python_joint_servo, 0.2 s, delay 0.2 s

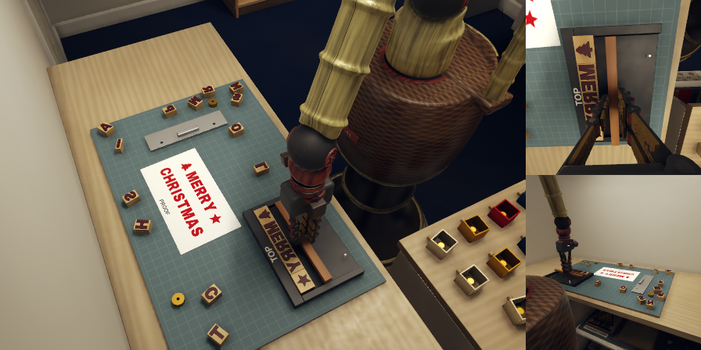R joints -23 18 38 95 4 28 -67, 512 214 59, 1 4 -100, -100 7 -1, 17. Torso joints 245. Base. Camera 821 562 887, -31 -51 -80, -86 52 0
arm.servo_j([-0.399, 0.313, 0.661, 1.659, 0.077, 0.480, -1.170])
arm.gripper.move(0.017)
torso.move(0.245)
base.move(0.000, 0.000, 0.000)

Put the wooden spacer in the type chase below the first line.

arm.servo_j([-0.384, 0.313, 0.672, 1.665, 0.109, 0.456, -1.214])
arm.gripper.move(0.012)
